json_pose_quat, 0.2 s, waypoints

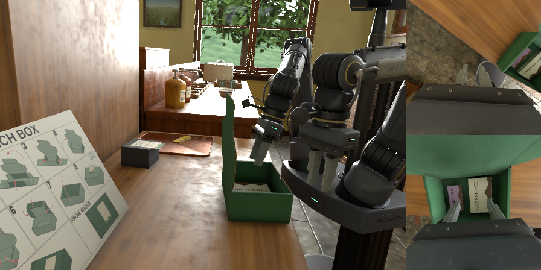R 451 102 127, 28 -2 -96, -28 -96 -7, 63. L 460 385 177, -1 0 -100, 13 -99 0, 26. Base. Camera 881 853 419, -31 -91 -26, -95 31 5
{"right": {"position": [0.451, 0.102, 0.127], "rotation": [0.012, -0.979, 0.147, -0.143], "gripper": 0.063}, "left": {"position": [0.460, 0.385, 0.177], "rotation": [0.001, 0.998, 0.066, -0.004], "gripper": 0.026}, "base": [0.000, 0.000, 0.000]}

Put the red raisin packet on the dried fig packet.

{"right": {"position": [0.430, 0.048, 0.127], "rotation": [0.024, -0.980, 0.147, -0.133]}, "left": {"position": [0.461, 0.385, 0.177], "rotation": [0.000, 0.998, 0.066, 0.000]}}
